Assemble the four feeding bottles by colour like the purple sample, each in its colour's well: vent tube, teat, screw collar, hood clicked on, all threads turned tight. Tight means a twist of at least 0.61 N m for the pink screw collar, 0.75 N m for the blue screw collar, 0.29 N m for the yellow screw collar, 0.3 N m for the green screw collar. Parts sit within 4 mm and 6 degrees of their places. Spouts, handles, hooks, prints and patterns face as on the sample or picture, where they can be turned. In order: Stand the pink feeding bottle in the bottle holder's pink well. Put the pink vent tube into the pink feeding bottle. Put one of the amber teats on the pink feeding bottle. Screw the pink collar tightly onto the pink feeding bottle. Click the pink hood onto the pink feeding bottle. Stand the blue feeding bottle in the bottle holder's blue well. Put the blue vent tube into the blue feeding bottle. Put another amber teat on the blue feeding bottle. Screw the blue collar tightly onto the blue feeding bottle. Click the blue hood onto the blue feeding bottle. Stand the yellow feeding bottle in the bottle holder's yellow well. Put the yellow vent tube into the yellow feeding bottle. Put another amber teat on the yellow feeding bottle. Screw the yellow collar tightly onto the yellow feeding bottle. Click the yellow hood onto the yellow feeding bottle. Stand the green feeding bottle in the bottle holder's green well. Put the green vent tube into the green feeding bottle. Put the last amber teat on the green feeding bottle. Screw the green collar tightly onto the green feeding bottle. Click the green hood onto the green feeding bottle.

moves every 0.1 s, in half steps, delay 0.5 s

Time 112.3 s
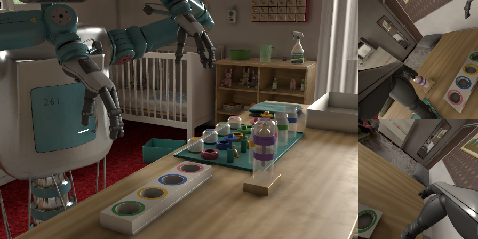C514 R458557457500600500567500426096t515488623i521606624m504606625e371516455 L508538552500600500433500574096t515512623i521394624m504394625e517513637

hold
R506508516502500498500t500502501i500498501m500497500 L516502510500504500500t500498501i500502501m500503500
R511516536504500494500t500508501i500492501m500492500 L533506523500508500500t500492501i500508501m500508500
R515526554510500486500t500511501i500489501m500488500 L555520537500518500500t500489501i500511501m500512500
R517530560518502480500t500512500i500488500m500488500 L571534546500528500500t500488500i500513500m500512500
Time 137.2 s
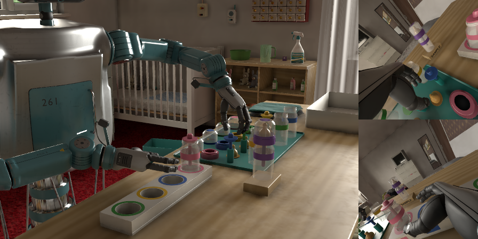C514 R488601527575526561563500422072t515503624i521590625m504590625e374592480 L543597588500600500431500573044t515482625i522424625m504423626e490542668

L500534500e514486492
L500524500e512490492
Le506494496
hold
L500500500
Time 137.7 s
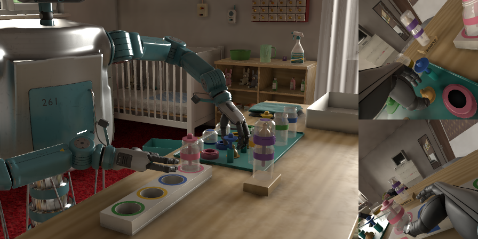C514 R488601527575526560563500422072t515503624i521590625m504590625e374592480 L543611587500600501431499573044t515482625i522424625m504423626e494541666

hold
hold
hold
Lt500494500i500505500m500506500
hold
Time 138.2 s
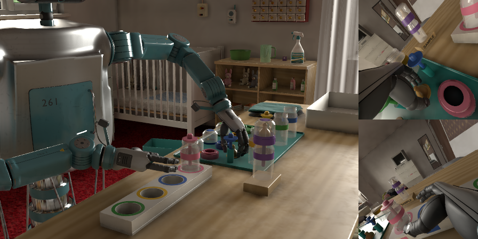C514 R488601527575526561563500422072t515503624i521590625m504590625e374592480 L543616587500600500431500573044t515482625i522424625m504423626e496539664

Lm500506500
Lt500495500i500504500m500506500
Lt500496500i500504500m500506500
Lt500495500i500504500m500506500
Lt500495500i500504500m500506500
Lt500500499i500504500m500501499
Li500504500
Lt500496499i499500500m501503499
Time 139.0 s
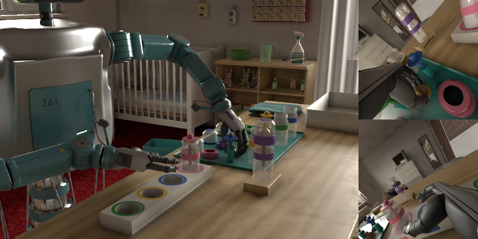C514 R488601527575526561563500422072t515503624i521590625m504590625e374592480 L543616587500600500431500573032t515477625i521429625m504431626e496539664

Lt500491498i499501499m501504499
Lt500488498i500502499m500505499
L500494500t500490498i500504499
L500482500
L500464500
